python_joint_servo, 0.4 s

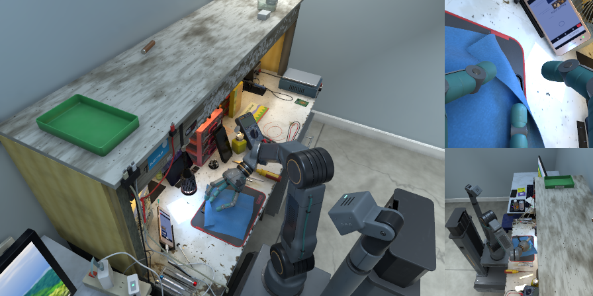R joints 44 4 128 25 100 -88, 383 -24 801, 37 79 -48, 93 -33 18, 50, tips 0 -33 147, 29 16 147, -29 16 147. Torso joints 153. Camera 93 568 1689, 30 -67 -68, -89 -45 4
arm.servo_j([0.770, 0.069, 2.242, 0.444, 1.752, -1.539])
arm.gripper.move(0.050)
arm.move_thumb(0.000, -0.033, 0.147)
arm.move_index(0.029, 0.016, 0.147)
arm.move_middle(-0.029, 0.016, 0.147)
torso.move(0.153)

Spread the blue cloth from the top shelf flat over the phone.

arm.servo_j([0.709, 0.058, 2.256, 0.414, 1.776, -1.565])
arm.move_index(0.028, 0.016, 0.147)
